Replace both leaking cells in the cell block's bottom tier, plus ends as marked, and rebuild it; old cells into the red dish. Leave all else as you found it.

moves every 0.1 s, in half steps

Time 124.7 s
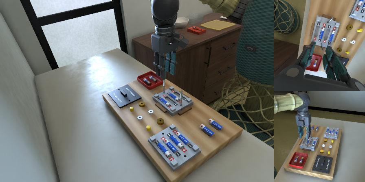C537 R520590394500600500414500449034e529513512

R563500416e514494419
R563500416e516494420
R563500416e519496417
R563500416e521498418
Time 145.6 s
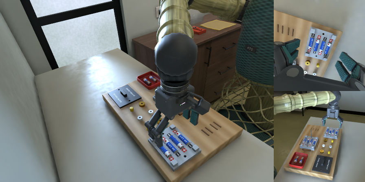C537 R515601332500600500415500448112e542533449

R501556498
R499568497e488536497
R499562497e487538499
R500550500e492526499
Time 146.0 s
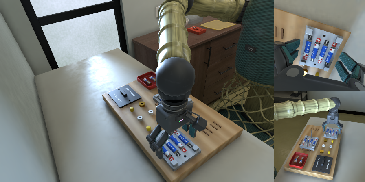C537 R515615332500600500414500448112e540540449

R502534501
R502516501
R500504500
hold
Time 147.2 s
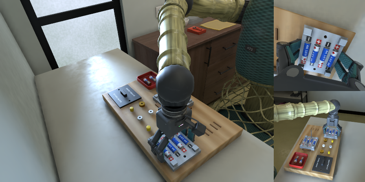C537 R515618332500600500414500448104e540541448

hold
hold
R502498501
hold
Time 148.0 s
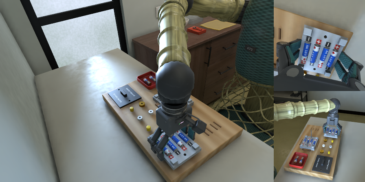C537 R515613332500600500414500448104e540540449

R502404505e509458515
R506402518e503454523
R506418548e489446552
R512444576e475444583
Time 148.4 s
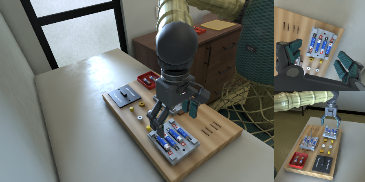C537 R517595339499600500414499448103e540529455

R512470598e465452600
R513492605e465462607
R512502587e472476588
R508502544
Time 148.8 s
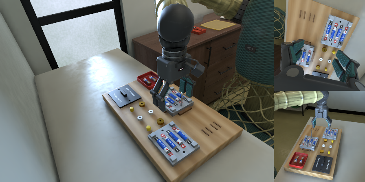C537 R519592358499600499414499448096e534520476

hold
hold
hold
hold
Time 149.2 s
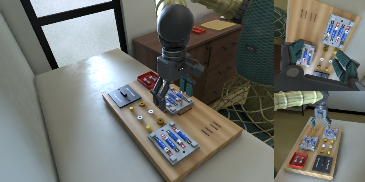C537 R519593359500600500414500448096e533520477

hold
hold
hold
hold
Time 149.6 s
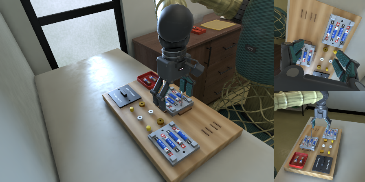C537 R519593358500600500414500448096e533520477

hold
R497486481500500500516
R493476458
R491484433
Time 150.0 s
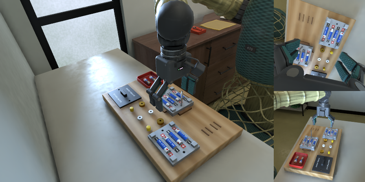C537 R518589352501600500414501448112e535520473

R489502417e526532416
R486526419499500502500e523546419
R489546437
R494550463
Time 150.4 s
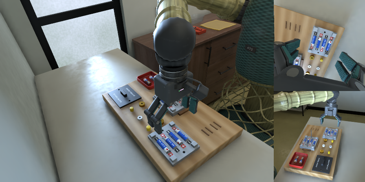C537 R516596337500600501414501448112e540529456

R497542486
R499526497
hold
hold
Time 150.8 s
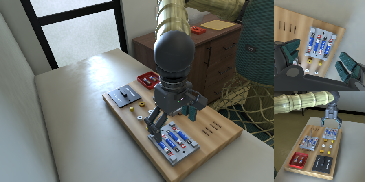C537 R515600336500600500414500448112e540531453

hold
R500522500
R501546498
R502560496e491532496
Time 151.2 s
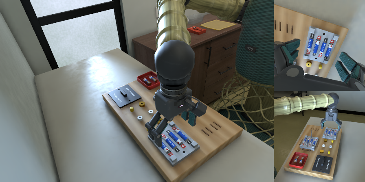C537 R515607336500600500415500448112e539533453

R502556496e491530496
R501546498e493524497
R500532500
R500524500
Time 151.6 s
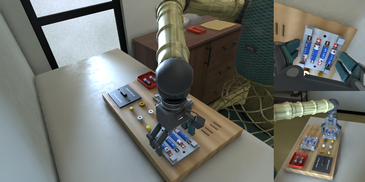C537 R516616336500600500414500448112e538539452

R500518500
R500510500
hold
R502500501500500500484
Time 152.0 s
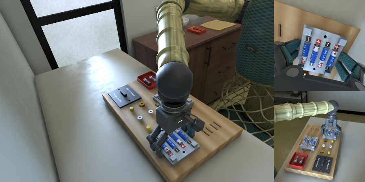C537 R516618336500600500414500448112e538540452

hold
hold
hold
hold
hold
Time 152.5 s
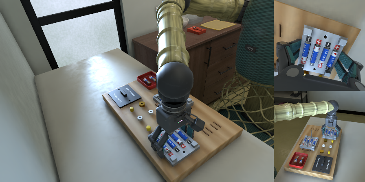C537 R516618336500600500414500448104e538540452

hold
R500468500
R500436500e507474505
R502408505e509462510
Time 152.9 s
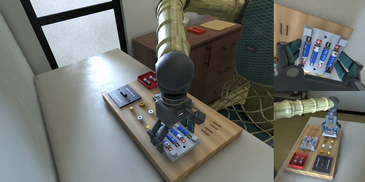C537 R516609336500600500415500448104e538537453

R503402514e508452518
R506416539e495448543
R511438567
R513464590
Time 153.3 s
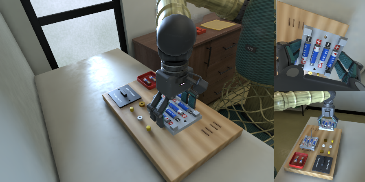C537 R517594346499600500414499448104e537526462

R515486601e469462602
R516498604e470472604
R516500604e475476602
R516498602e481478598
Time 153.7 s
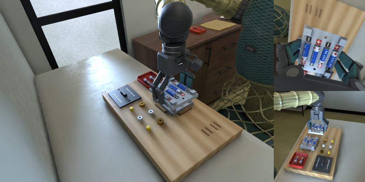C537 R521593368499600499414499448104e532518485

R515500595e486480592
R512500576e489486573
R509500556
R505500530
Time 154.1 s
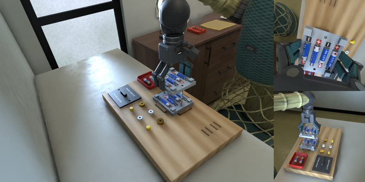C537 R523593383500600500414500448104e530515501

R503500510
hold
hold
hold
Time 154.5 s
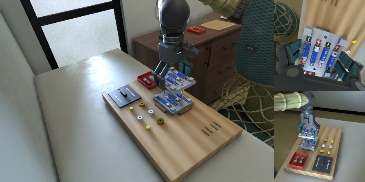C537 R523593384500600500414500448104e530514502

hold
R500510500
R501520498500498500500
R501522498
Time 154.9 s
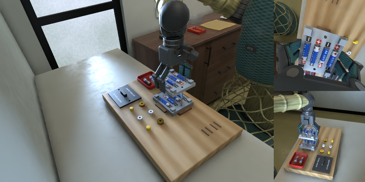C537 R523596384500600500415500448104e529515502

R500514500
R500506500
hold
hold
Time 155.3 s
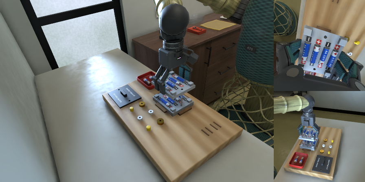C537 R523598384500600500415500448104e529516501

hold
R502516501
R502532501e492518499
R500538500e490522498
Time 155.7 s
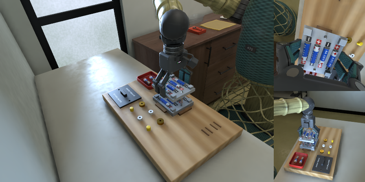C537 R523602384500600500415500447104e528518501

R500532500e492516499
R502516501
hold
hold
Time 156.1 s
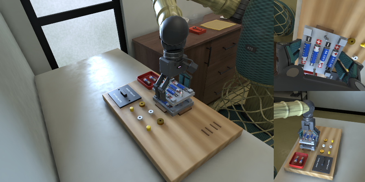C537 R523606384500600500415500447104e527520501

R500498500
R503500499
R501514498
R500528500
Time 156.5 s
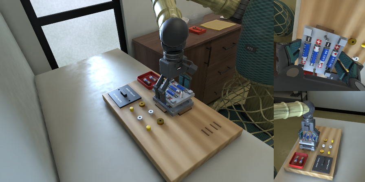C537 R523608384500600500415500447104e527520500

R500528500
R500520500500500500510
R500508500
R500502500
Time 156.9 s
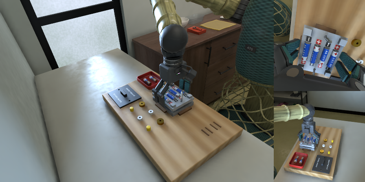C537 R523612384500600500415500447112e526522500

hold
hold
hold
R502468501e503490508
R502434501e510476513
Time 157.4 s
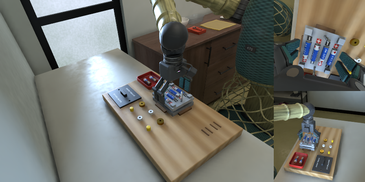C537 R523607384500600500415500447112e526521500

R502408501e516464513
R503406499e518462509
R506424490e517468501
R509452484500502500500e513480490
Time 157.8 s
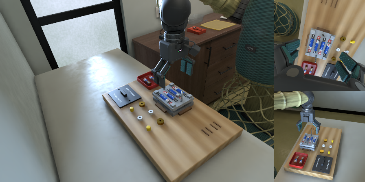C537 R524590383500600500415500448112e530514502

R505478487
hold
hold
hold
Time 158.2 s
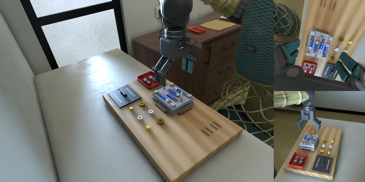C537 R524588382500600500414500448112e531512500

hold
hold
hold
R500502500
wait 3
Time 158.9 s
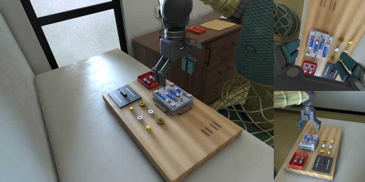C537 R524588382500600500414500448112e531513500

R472500510500500500460
R439500522500500500460
R413502533500500500460e483522530
R402504538500500500460e482526529
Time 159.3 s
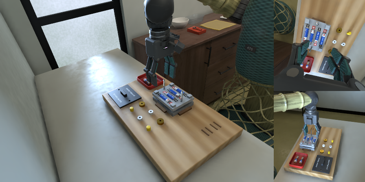C537 R510589387500600500415500448065e529515504

R398502538500500500465e485524526
R399500536e486522523
R400502537e486524518
R400506537e488524514
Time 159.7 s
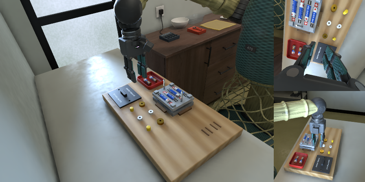C537 R488589395501600500415501448035e525521509

R408522536e487530510
R421540528e486532503
R452550517e487530501
R482550506e490524503
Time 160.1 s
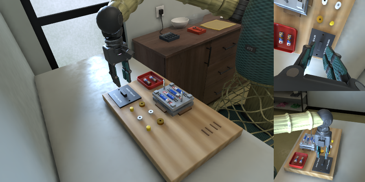C537 R474598401501600500415501448035e522528510

R498530499
hold
hold
hold
R500500500
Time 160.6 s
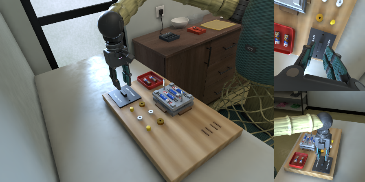C537 R474601401500600500415500448035e522529510

R500516500
R498546499
R498560499
R498552499e491526501
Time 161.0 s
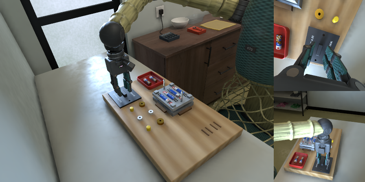C537 R474610401500600500414500448035e521532510

R500530500e493520501
R502514501
hold
hold
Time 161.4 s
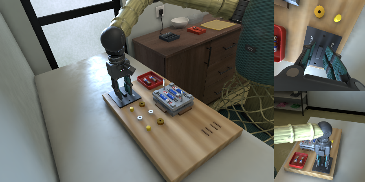C537 R474613401500600500415500448035e520535510

R500498500500500500465
hold
hold
hold
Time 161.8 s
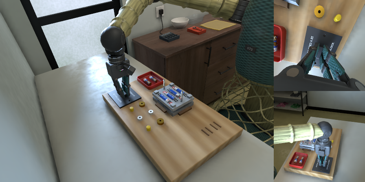C537 R474613401500600500415500448013e520535510

hold
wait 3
R501466498
R503432499
R509404499e514460503
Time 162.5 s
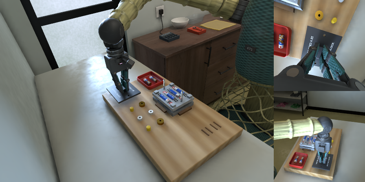C537 R474604401500600500415500448013e521531510

R519402495e514460502
R543420485e518458499
R573444474e519460497
R595470468e516466493
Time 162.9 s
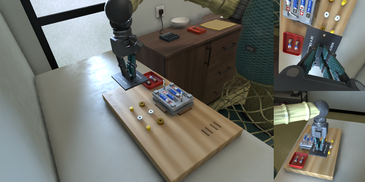C537 R485588397500600500414499448013e525522510

R601488466e513472490
R603502465e512478486
R603502465e513478484
R603500465e513480479
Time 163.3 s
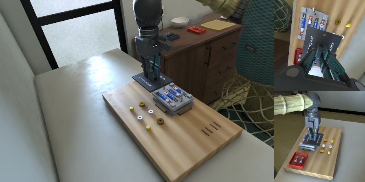C537 R508588389500600500414500448013e528516508

R598498467e514480477
R580500474e513484479
R555498482500498500500e509490484
R530500491
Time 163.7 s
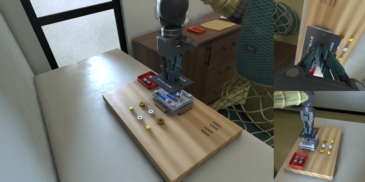C537 R523588384499600500415499447013e530513503

R510500496
hold
hold
R500510500
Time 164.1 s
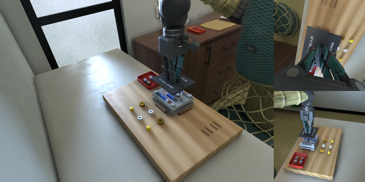C537 R523588384500600500415500447013e531512503

R500520500
R498522499
R500514500
R500506500
